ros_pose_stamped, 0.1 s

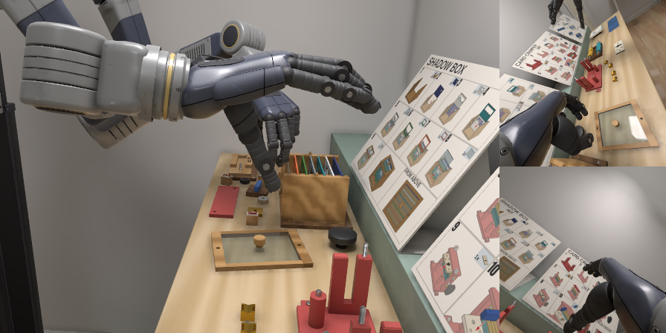R 528 -404 293, 70 12 -71, 70 12 71, 96, tips 15 -12 123, 21 106 124, 4 106 125, -13 107 122, -28 104 102. L 483 -62 169, 9 -4 -99, -49 87 -8, 34, tips 15 -22 124, 24 -71 125, 6 -71 125, -10 -41 65, -22 -39 60. Base. Camera 484 -836 406, -4 95 -31, 100 6 3
right_pose: {position: {x: 0.5276, y: -0.4039, z: 0.2930}, orientation: {x: 0.594, y: 0.708, z: 0.294, w: 0.246}}
right_gripper: {position: 0.0960}
right_thumb: {thumb_x: 0.0150, thumb_y: -0.0121, thumb_z: 0.1231}
right_index: {index_x: 0.0211, index_y: 0.1057, index_z: 0.1242}
right_middle: {middle_x: 0.0040, middle_y: 0.1063, middle_z: 0.1253}
right_ring: {ring_x: -0.0125, ring_y: 0.1067, ring_z: 0.1216}
right_little: {little_x: -0.0281, little_y: 0.1044, little_z: 0.1022}
left_pose: {position: {x: 0.4828, y: -0.0621, z: 0.1690}, orientation: {x: -0.252, y: 0.966, z: -0.033, w: 0.039}}
left_gripper: {position: 0.0338}
left_thumb: {thumb_x: 0.0149, thumb_y: -0.0222, thumb_z: 0.1239}
left_index: {index_x: 0.0237, index_y: -0.0711, index_z: 0.1250}
left_middle: {middle_x: 0.0060, middle_y: -0.0710, middle_z: 0.1251}
left_ring: {ring_x: -0.0103, ring_y: -0.0407, ring_z: 0.0655}
left_little: {little_x: -0.0216, little_y: -0.0386, little_z: 0.0596}
base: {forward: 0.0000, left: 0.0000, turn_left: 0.000}

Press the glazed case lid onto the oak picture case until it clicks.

right_pose: {position: {x: 0.5275, y: -0.4039, z: 0.2929}, orientation: {x: 0.594, y: 0.708, z: 0.294, w: 0.245}}
right_ring: {ring_x: -0.0126, ring_y: 0.1067, ring_z: 0.1216}
left_pose: {position: {x: 0.4769, y: -0.0853, z: 0.1666}, orientation: {x: -0.180, y: 0.983, z: -0.017, w: 0.019}}
left_gripper: {position: 0.0336}
left_thumb: {thumb_x: 0.0151, thumb_y: -0.0228, thumb_z: 0.1239}
left_middle: {middle_x: 0.0060, middle_y: -0.0708, middle_z: 0.1250}
left_little: {little_x: -0.0213, little_y: -0.0385, little_z: 0.0596}
base: {forward: -0.0001, left: 0.0000, turn_left: 0.000}
